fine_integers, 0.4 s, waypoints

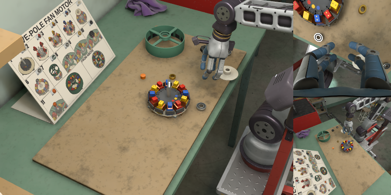R 567 -20 102, 13 8 -99, 50 -87 0, 35, tips 19 -26 147, 18 25 147, -18 24 146, -18 -23 146. Base. Camera 240 1013 1005, 35 -63 -70, -88 -48 -1
56712,-2027,10173,-29832,-8002,-2340,3455,1850,-2553,14651,1842,2502,14686,-1842,2401,14621,-1842,-2346,14631,0,0,0

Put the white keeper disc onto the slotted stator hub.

53953,-13438,7522,-30326,-8138,-178,3761,1851,-2618,14647,1842,2642,14684,-1842,2688,14657,-1842,-2633,14667,6,-16,-2
